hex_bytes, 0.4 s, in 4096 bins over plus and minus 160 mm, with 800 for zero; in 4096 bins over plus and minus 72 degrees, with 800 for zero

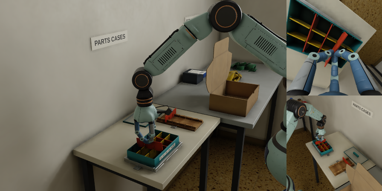R 3 549 952, 6 100 -5, -55 -1 -83, 0, tips 0 -9 146, 5 4 145, -5 4 145. Base. Camera 626, -1 35 93, 100 3 0

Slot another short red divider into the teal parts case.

8267F78767FC7BF7FFCB2800800800800800800800800800800800800
